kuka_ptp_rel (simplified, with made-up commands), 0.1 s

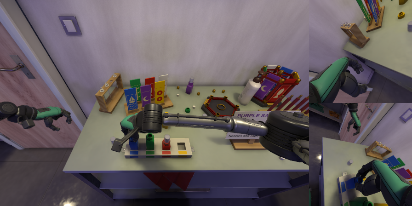R joints 67 26 -85 116 39 -67 46, 377 89 913, 0 -1 -100, 69 72 -1, 14, tips 15 32 125, 24 61 126, 7 62 125, -11 42 56, -22 42 51. L joints 17 69 -23 80 96 -48 -43, 484 459 848, 1 0 -100, -86 50 0, 39, tips 15 -20 124, 24 -74 126, 6 -73 125, -10 -40 66, -21 -39 60. Torso joints 303. Base. Head 0 40. Camera 114 0 1362, 72 0 -70, 0 -100 0

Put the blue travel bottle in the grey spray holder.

R: PTP_REL {A1 -0.20, A2 0.04, A3 -0.14, A4 -0.11, A5 -0.25, A6 0.21, A7 -0.01}
R: GRIP(0.0)
L: GRIP(38.5)
